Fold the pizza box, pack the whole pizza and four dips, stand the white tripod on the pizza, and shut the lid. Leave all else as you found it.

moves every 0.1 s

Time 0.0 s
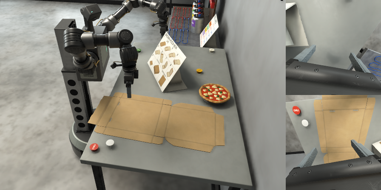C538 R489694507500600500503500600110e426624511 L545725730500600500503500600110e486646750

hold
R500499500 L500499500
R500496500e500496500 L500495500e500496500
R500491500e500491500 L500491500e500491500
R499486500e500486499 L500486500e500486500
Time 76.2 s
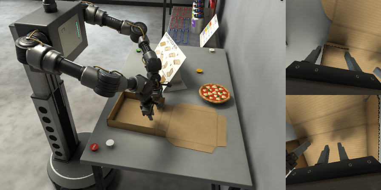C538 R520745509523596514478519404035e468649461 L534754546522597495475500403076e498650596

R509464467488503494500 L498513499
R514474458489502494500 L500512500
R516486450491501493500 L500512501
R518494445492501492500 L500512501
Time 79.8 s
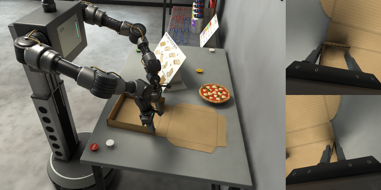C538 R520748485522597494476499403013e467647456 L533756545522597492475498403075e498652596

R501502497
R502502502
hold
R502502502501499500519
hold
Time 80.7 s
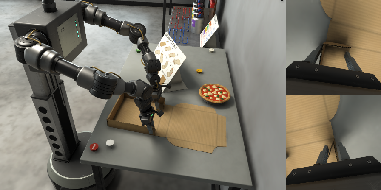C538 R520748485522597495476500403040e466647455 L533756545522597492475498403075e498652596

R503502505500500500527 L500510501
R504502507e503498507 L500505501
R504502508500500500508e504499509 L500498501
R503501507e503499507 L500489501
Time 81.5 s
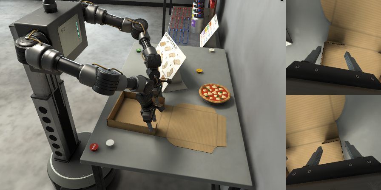C538 R521742490523597495476501403073e468643457 L533744545522597494475500403076e500644598

R500464500 L500465501
R500477499 L500477500
hold
hold
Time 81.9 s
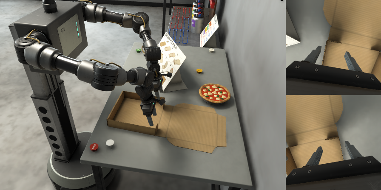C538 R521732489523597495476501403073e468636454 L533735546522597495475500403076e502637600

hold
hold
R499500501
R498499501 L499499500
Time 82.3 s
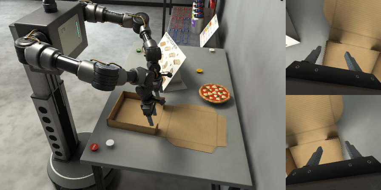C538 R521733490522597495476501403073e468636454 L533735546522597495475500403076e502637600

R498498501
L499500501
hold
L500500500
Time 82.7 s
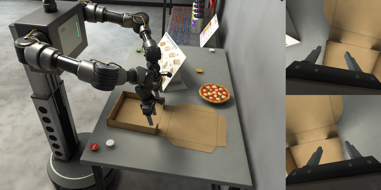C538 R521732490522597495476501403073e468636454 L533735546522597495475500403076e502637600

hold
R497496503500497500537 L502494501500503499534
R490480513499487497500 L508474508498516497500
R484463522499477494500 L516454515497529494500
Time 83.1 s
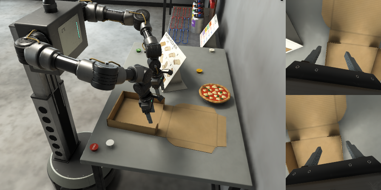C538 R518727493526597497489500401086e468633453 L536728547524597490461500408076e503633604

R480453528500472493500 L519443519496536493500
R479452529500470493500 L518442520495537494500
R480453528501470493500 L519442519494536495500
R481455527502471494500e492468487 L519443517493536495500e493465542
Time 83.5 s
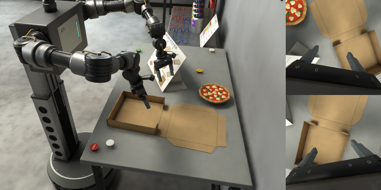C538 R510707505534593511531500405110e465620446 L543704556522593471420500440099e503616624

R481455528503471495500e491469488 L520443516493537496500e491466534
R480454528503470495500e489473486 L520442517492537497500
R479453529504470495500e488475486 L519442518492536498500
R480454528505471495500e488476488 L517448517493532499500
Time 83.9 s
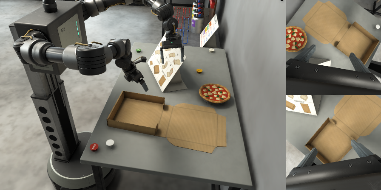C538 R501688516533590529567500426110e461608441 L551680563506588453401500488110e499603635

R481453528506470495500 L511468509495521500500
R483458525505472496500 L504489502
R489474515503483498500
hold
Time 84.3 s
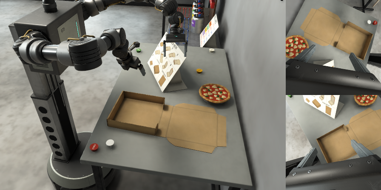C538 R495674524526586543587499450110e458601438 L553674565500587450400500501110e499599634

hold
hold
hold
hold
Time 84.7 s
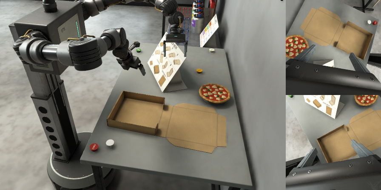C538 R495674524526586543587499450110e458601438 L553674565500587450400500500110e499599634

hold
R500499500
hold
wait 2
B500500503
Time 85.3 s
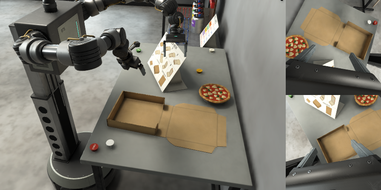C538 R495674524526586543587500450110e457601438 L553674565500587450400500500110e499599634

B500500511
R500500500 B500500523
R500500502 L500500503 B500500534
B500500544
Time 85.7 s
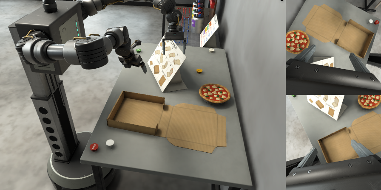C538 R497674531523586545589500455110e464601443 L552674575503587450400500494110e494599641

R500500503 B500500554
L499500502 B500500562
B500500567
L499499501 B500500573
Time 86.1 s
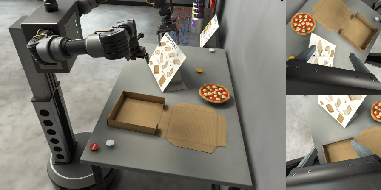C538 R499674554514586548596500472110e484601460 L546675607512587451403500476110e476599661

R500499501500499500500 B500500576
B500500578
R499500501 B500500578
B500500577
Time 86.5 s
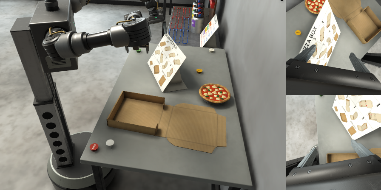C538 R497674583502586550600500496110e503601488 L529675645523587455411500454110e449599681

B500500573
B500500568
B500500562
B500500554
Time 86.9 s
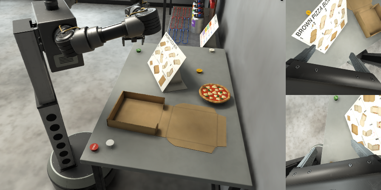C538 R488674607492586549598500517110e514601516 L507674675532586461423500437110e421599693

R501500498 L501500499 B500500546
L501500499 B500500535
L501500498 B500500524
B500500513
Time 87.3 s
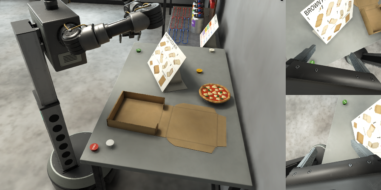C538 R482674619486587548596500528110e518601531 L493675689536586465430500428110e405599697

R501499497500501500500 L502500497 B503500504
B511500499
B522500499
R503502502500500501500 L503502502 B534500499
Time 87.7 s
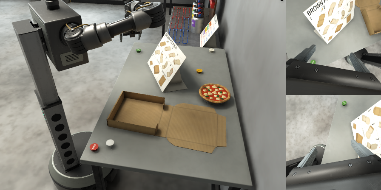C538 R484673621487586549596499528110e522601534 L495674690536587466431500428110e408599700

B543500499
B551500500
B557500500
B559500500
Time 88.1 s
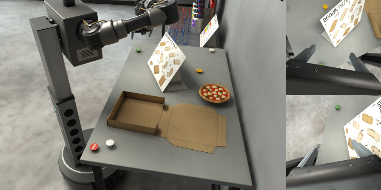C538 R503674634486586548596500528110e540601546 L514675704536587465431500428110e427599712

B559500500
B558500500
B553500500
B546500500
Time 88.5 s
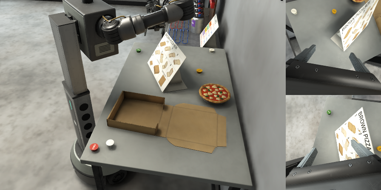C538 R525674648486586548596500528110e561601560 L535675718536587465431500428110e447599726

B537500500
B527500500
B515500500
B505500498
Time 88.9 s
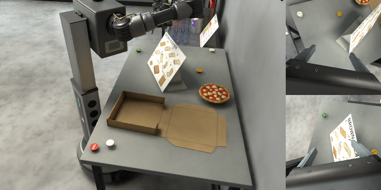C538 R535674655485586548596500528110e571601567 L546675724536587465431499428110e458599732

B502500491
B503500480
B505500468
L504501499 B507500458
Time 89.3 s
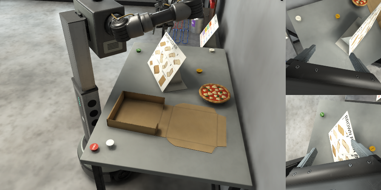C538 R538674649489586549597500523110e571601560 L553674718534586463427500432110e466599731

R504501499 L504501498 B509500448
R502500498 L502500498 B511499441
L500499498 B512499434
B513499429
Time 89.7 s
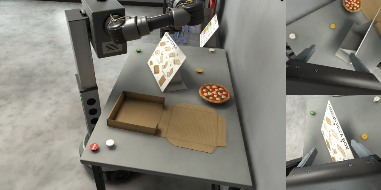C538 R552674632497586550600500505110e567601538 L578675697527587458416500446110e495599725

B514499423
L501500499 B514499422
B514499422
B514499423
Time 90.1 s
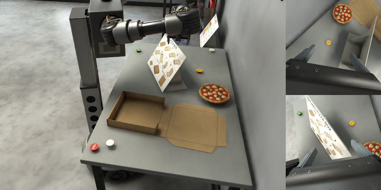C538 R564674605509586550598500482110e557601510 L605675662516587453406500467110e530599709

B513499426
B512499431
B512499435
B510499444
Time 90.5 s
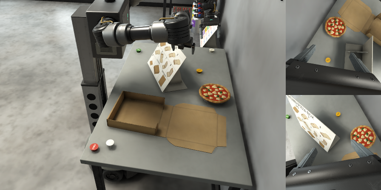C538 R568674578519586547592500461110e541601487 L621674625506587450401500488110e558599687

L499500501 B508499453
B507499462
L499499503 B505500473
B503500484
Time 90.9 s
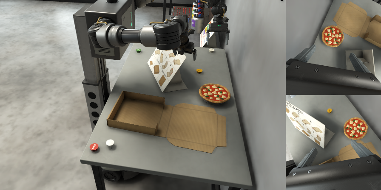C538 R568674564525586544587500451110e531601477 L626675604500587450400500500110e571599673

R500500503 L500499503
hold
L499500502
hold
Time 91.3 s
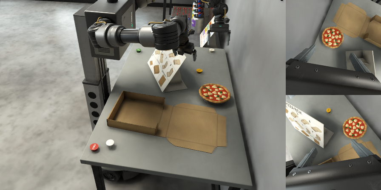C538 R568674563525586544586500450110e530601476 L626675603499587450400500501110e572599672

hold
hold
hold
hold
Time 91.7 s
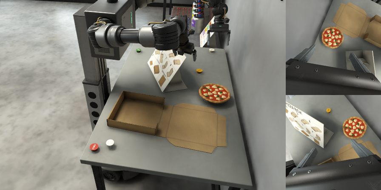C538 R568674563525586544586500450110e530601476 L626675603499587450400500501110e572599672

hold
R500503500 L500503500
R500509500e500509500 L500509500e500509500
R500517500e500518500 L500517500e500518500
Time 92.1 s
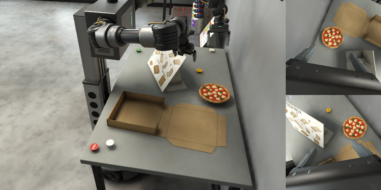C538 R568676563525586544586500450110e530603476 L626676603500587450400500501110e572601672

R500524500e500524500 L500524500e500524500
R500528500e501526500 L500528500e501525500
R500525500e501524500 L500526500e501523500
R500521500e500521500 L500521500e500521500
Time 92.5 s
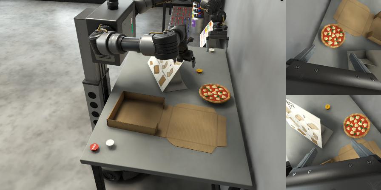C538 R569687563525586544586500450110e531613476 L626687603499587450400500501110e572611672

R499520500e500521500 L499519500e500521500
R499520500e500520500 L499519500e500520500
R500518500e500519500 L500519500e500519500
R500515500e499516500 L500516500e499517500
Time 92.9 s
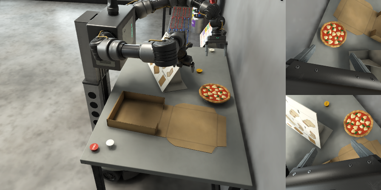C538 R568695563525586544586500450110e531621476 L626695603500587450400500501110e572619673

R500510500e498512500 L500510500e499513500
hold
hold
hold
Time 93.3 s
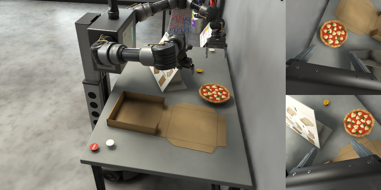C538 R569697563525586544586500450110e530624476 L626698603500587450400500501110e572622672

hold
hold
R517515493 L500524495
R534529485 L500547491
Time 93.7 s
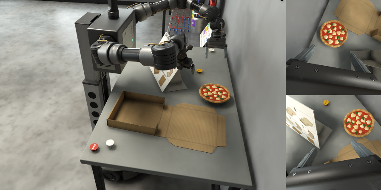C538 R571699562525586544586500450110e531626476 L626700603500587450400500501110e573624672

R544537481 L501562488500499500500
R545537481 L503560488
R543537481 L501559489
R542535482 L499554490
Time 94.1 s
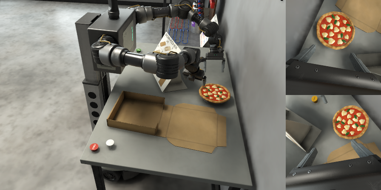C538 R589714555525587544587501450110e534638478 L627726598500587450400499500110e576641666

R542535482500499499500 L499533494
R543535482 L500512498
R543536482
R539532484
